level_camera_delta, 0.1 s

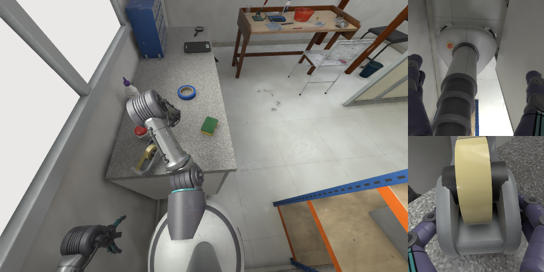R -211 547 266, -40 50 -77, -87 6 50, 51, tips 0 -30 96, 8 33 96, -8 33 96. L -294 589 -43, 0 100 0, -8 0 100, 83, tips 0 50 96, 8 -49 97, -8 -49 97. Camera 595, 0 85 52, 100 0 0

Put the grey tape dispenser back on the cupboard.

R500514506491495512485t500542479i500462486m500460486 L500500500
